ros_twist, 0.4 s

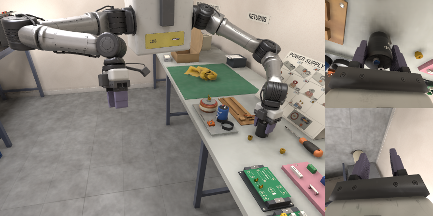R 485 -329 1110, 40 -8 -91, 90 24 37, 46. L 550 271 896, 0 0 -100, 100 8 0, 49. Base. Camera 1048 -411 1429, -79 33 -52, 38 92 0

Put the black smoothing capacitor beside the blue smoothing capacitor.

right_twist: {linear: {x: 0.000, y: 0.000, z: 0.000}, angular: {x: 0.00, y: 0.00, z: 0.00}}
right_gripper: {position: 0.046}
left_twist: {linear: {x: -0.029, y: -0.037, z: 0.069}, angular: {x: 0.00, y: 0.00, z: -0.86}}
left_gripper: {position: 0.038}
cmd_vel: {linear: {x: 0.000, y: 0.000}, angular: {z: 0.000}}
